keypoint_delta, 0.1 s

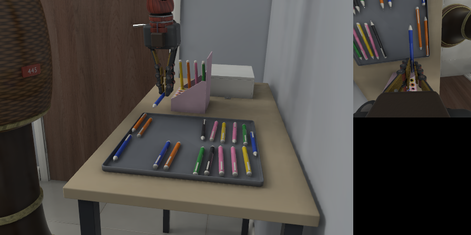R -27 249 942, 6 99 8, -96 4 27, 9. Base. Camera 347, 1 34 94, 100 -2 0

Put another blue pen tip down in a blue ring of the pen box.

R498491497502498517520498513 B500500500
